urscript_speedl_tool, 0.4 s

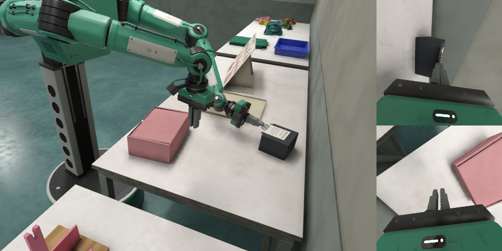R 41 439 730, 1 100 -1, -76 1 65, 7. L 326 541 913, 79 16 -59, 12 -99 -10, 0. Base. Camera 1422, 3 52 85, 100 -5 0

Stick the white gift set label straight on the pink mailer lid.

speedl(in_tool([-0.001, 0.000, 0.000, 0.00, 0.00, 0.00]), a=5) # right
rq_move(235) # right
speedl(in_tool([0.002, 0.133, -0.088, 0.00, 0.00, 0.00]), a=5) # left
rq_move(255) # left
set_base([0.001, 0.001, 0.000])
